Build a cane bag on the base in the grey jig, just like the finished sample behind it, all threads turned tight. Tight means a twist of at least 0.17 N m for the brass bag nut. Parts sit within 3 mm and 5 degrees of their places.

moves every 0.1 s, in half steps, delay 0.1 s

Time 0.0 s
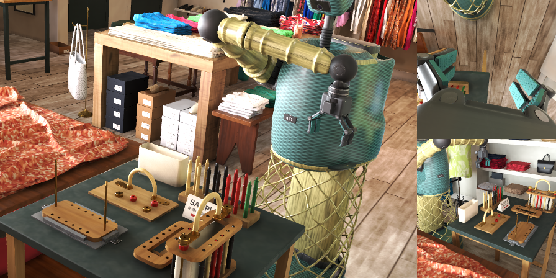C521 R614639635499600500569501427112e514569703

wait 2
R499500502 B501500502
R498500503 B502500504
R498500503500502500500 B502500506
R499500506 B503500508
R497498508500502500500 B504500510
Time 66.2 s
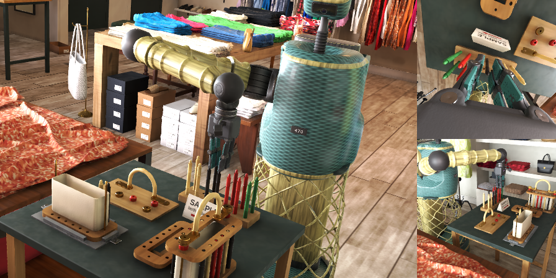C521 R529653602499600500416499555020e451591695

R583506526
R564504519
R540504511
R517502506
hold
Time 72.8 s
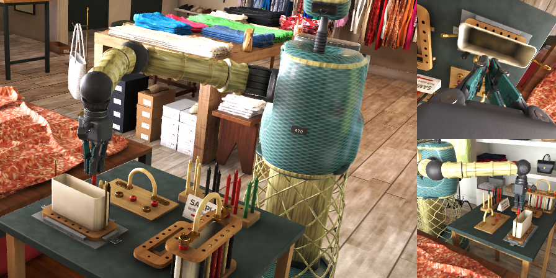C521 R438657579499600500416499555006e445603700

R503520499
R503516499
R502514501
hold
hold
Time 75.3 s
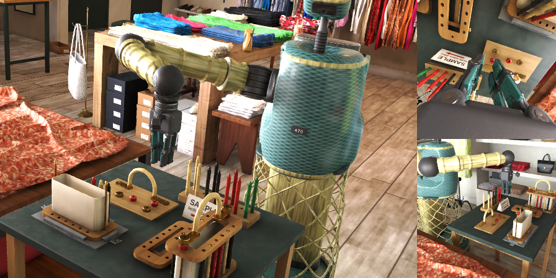C521 R487651595499600500416499555020e443598708

R599508531
R599510531e507500481
R600508532
R600508532
R600508532
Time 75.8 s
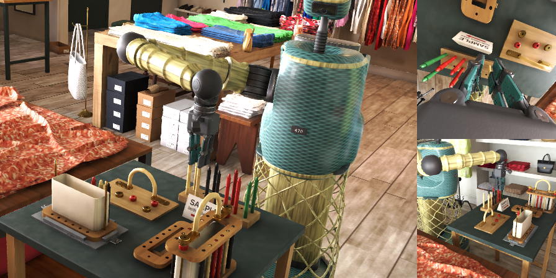C521 R514653604499600500416499555020e445596705

R599508531
R594508531e518494464
R580506527
R561506519
R539504510
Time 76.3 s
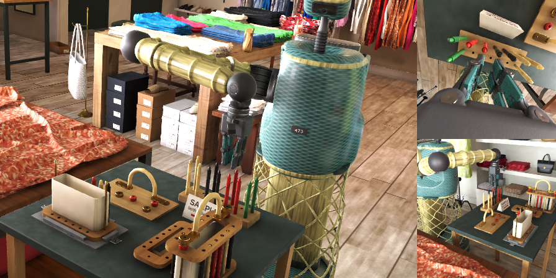C521 R538655612499600500416499555020e450592696

R518502504
hold
hold
hold
hold
R502508501
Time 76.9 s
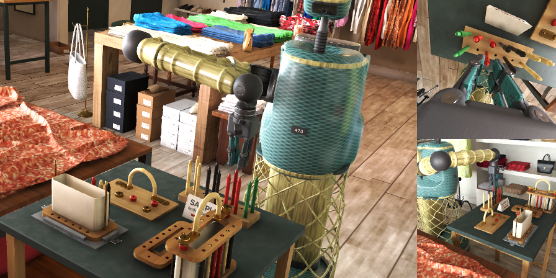C521 R541655613500600500416500555020e451591694

R503518502
R502528501
R501532498
R503526499
R502516501
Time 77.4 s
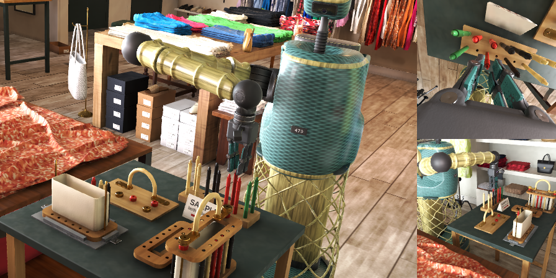C521 R542661614500600500416500555020e451593693

hold
hold
R500500500500500500480
hold
hold
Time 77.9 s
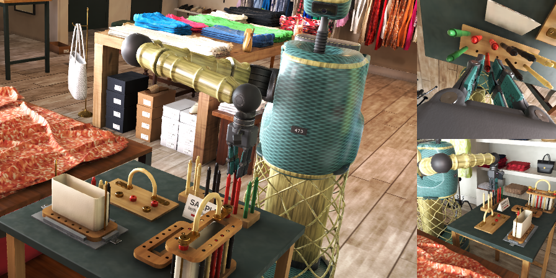C521 R542663614500600500416500555017e451594693

hold
R502496501
R502482501
R502462501e502488504
R500432500e505474508
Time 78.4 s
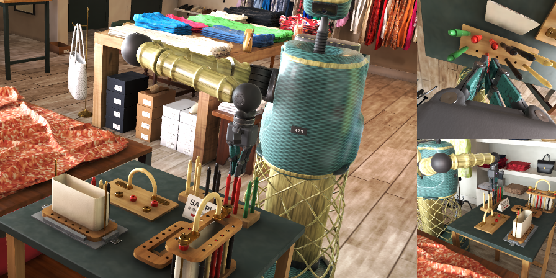C521 R542661614500600500416500555006e451593693

R497406498e507462511
R490394496e508458514
R478394493e506462518
R456404487e500470523
R438418482e495482527
